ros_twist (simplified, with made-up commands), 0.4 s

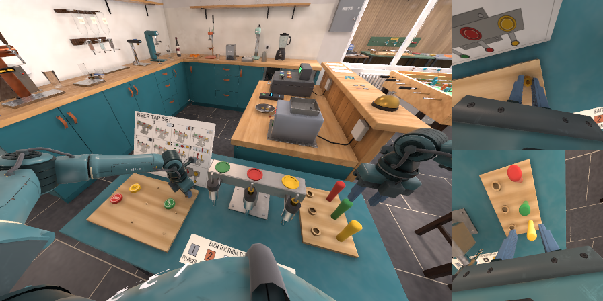R 441 -340 186, 0 0 -100, -10 -100 0, 46. L 453 252 32, 9 -7 -99, -54 -84 1, 17. Base. Head 11 40. Camera 113 16 592, 75 15 -64, 19 -98 0

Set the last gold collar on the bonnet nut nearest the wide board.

right_twist: {linear: {x: 0.000, y: 0.000, z: 0.000}, angular: {x: 0.00, y: 0.00, z: 0.00}}
right_gripper: {position: 0.046}
left_twist: {linear: {x: 0.000, y: 0.000, z: 0.010}, angular: {x: 0.00, y: 0.00, z: 0.00}}
left_gripper: {position: 0.000}
cmd_vel: {linear: {x: 0.000, y: 0.000}, angular: {z: 0.000}}
head: {pan: 0.00, tilt: 0.00}
